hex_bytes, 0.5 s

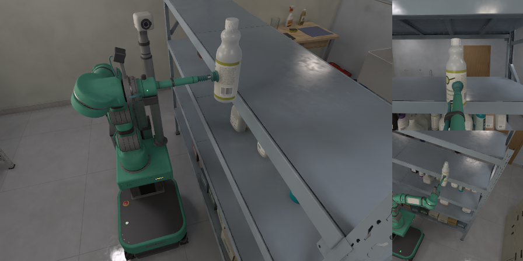R 51 304 544, 96 0 28, 28 -16 -95, 0. Camera 776, -1 67 74, 100 1 0

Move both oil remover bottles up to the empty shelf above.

8057A9B12800800800FFF
